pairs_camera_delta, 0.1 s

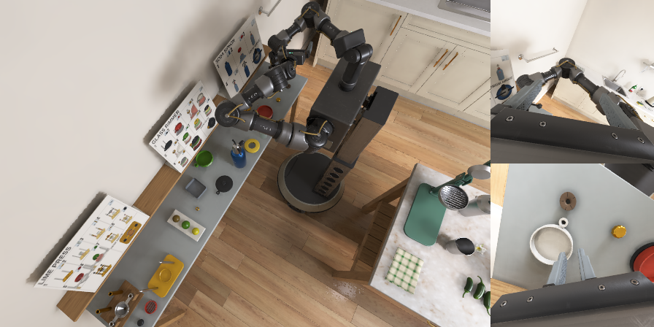R 203 -571 1701, 7 38 92, 14 91 -39, 22. L 237 -539 1140, 36 -79 50, 91 19 -37, 110. Base. Camera 2250, -7 -38 -92

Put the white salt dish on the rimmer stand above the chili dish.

R: position x=+4 y=+11 z=+27 rotation rx=+0.0 ry=+0.2 rz=+0.5 | L: position x=+0 y=+0 z=+0 | base forward=+0 left=+0 turn_left=+0.0
